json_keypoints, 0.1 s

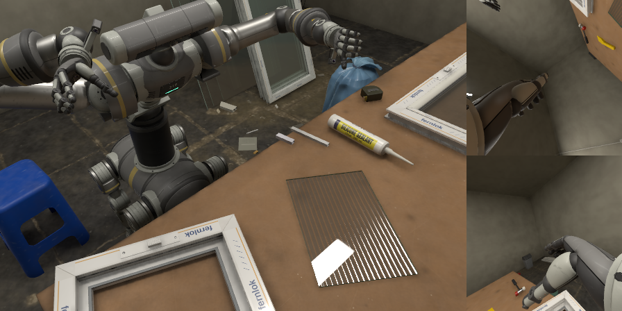R 553 -312 1261, 90 14 -41, 30 -88 37, 81, tips 13 -10 103, 18 89 104, 3 90 105, -11 90 102, -24 88 86. L 717 342 1171, 99 15 5, -13 95 -28, 0, tips 54 -80 67, 20 -67 89, 4 -71 93, -11 -66 89, -27 -58 77. Camera 1191 -485 1621, -60 46 -66, 65 76 -6
{"right": {"points": [444.6, -328.9, 1309.8, 537.6, -267.9, 1242.2, 568.1, -356.3, 1279.2], "thumb": [12.5, -10.3, 103.3], "index": [17.8, 89.0, 104.3], "middle": [3.3, 89.6, 105.3], "ring": [-10.6, 89.9, 102.2], "little": [-23.7, 87.8, 85.8]}, "left": {"points": [598.6, 324.1, 1164.3, 715.8, 351.3, 1168.0, 718.3, 332.2, 1173.6], "thumb": [53.6, -80.2, 67.2], "index": [19.7, -67.2, 88.5], "middle": [4.0, -70.9, 93.1], "ring": [-11.4, -66.1, 89.0], "little": [-26.5, -57.6, 76.6]}}

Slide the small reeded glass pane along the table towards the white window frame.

{"right": {"points": [444.9, -329.0, 1309.5, 538.0, -268.0, 1242.0, 568.4, -356.4, 1279.0]}, "left": {"points": [645.7, 323.0, 1142.5, 759.0, 349.6, 1111.7, 764.1, 334.5, 1123.8], "thumb": [53.4, -80.7, 67.1], "index": [19.0, -67.7, 88.7], "middle": [4.0, -70.9, 93.0], "ring": [-11.4, -65.9, 89.0], "little": [-26.6, -58.0, 77.1]}}
